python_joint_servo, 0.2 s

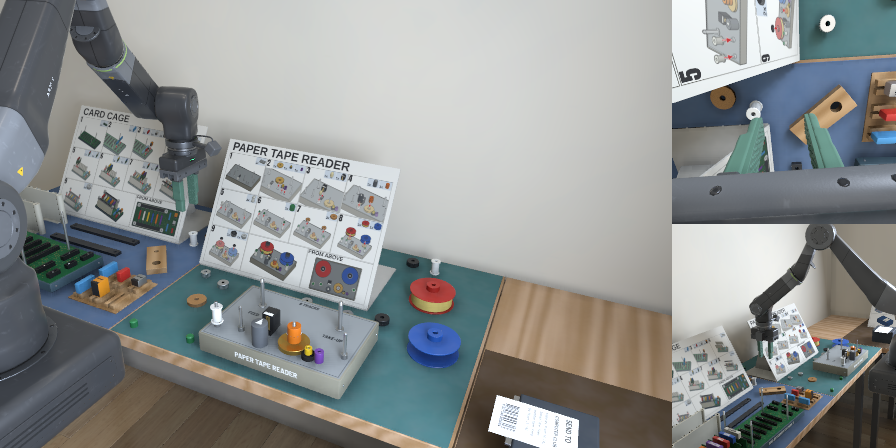R joints -19 56 74 0 51 106, 622 125 882, -1 0 -100, -100 -5 1, 37. Torso joints 510. Base. Camera -280 -650 1389, 82 37 -43, 42 -91 4
arm.servo_j([-0.332, 0.972, 1.289, 0.000, 0.888, 1.855])
arm.gripper.move(0.037)
torso.move(0.510)
base.move(0.000, 0.000, 0.000)

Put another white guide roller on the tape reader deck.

arm.servo_j([-0.350, 1.062, 1.159, -0.004, 0.918, 2.025])
